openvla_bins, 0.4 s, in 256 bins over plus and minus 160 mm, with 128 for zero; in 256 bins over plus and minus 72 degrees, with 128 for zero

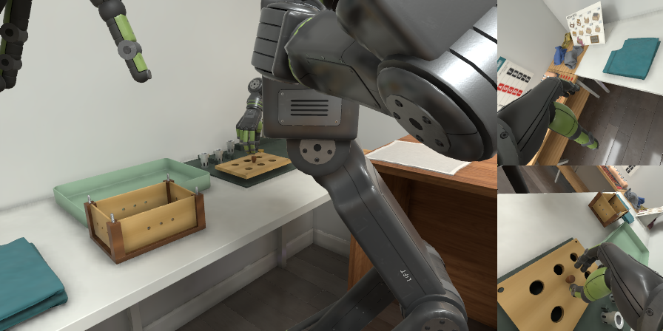R 18 -60 1285, 4 95 32, -39 31 -87, 32, tips 15 23 124, 24 70 125, 6 70 125, -10 40 66, -21 39 60. L -157 -83 322, 4 95 31, 99 -7 10, 96, tips 15 12 123, 21 -106 124, 4 -106 125, -13 -107 122, -28 -104 102. Base. Camera 1192, -3 -95 -31

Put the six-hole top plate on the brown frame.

127 142 132 128 128 128 84 128 128 128 128 128 128 128 128 128 128 128 128 128 128 128 128 128 128 128 128 128 255 128 128 128 128 128 128 128 128 128 128 128 128 128 128 128 128 128 128
